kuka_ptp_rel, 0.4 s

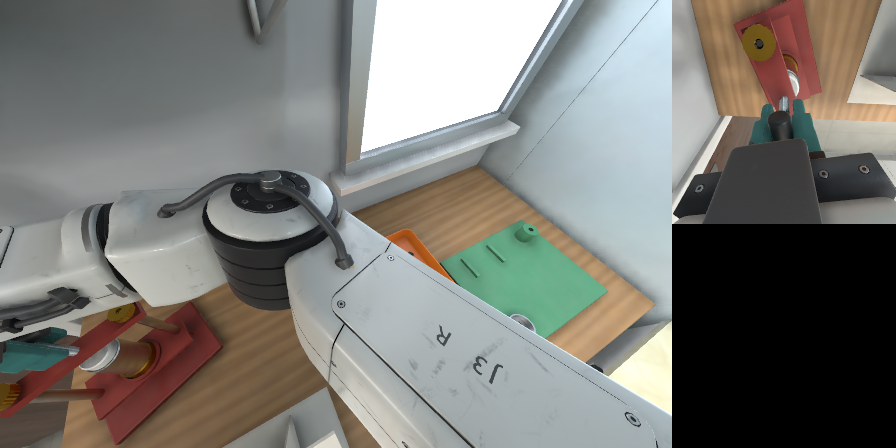R joints -32 81 -79 82 79 -99 169, 592 567 247, 0 0 -100, -83 -55 0, 21. Torso joints 524. Base. Head -6 54. Camera 514 188 586, 58 -6 -81, -10 -99 0

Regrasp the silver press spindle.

PTP_REL {A1 -0.05, A2 -0.02, A3 0.03, A4 -0.05, A5 -0.03, A6 -0.03, A7 0.36}
GRIP(61.2)
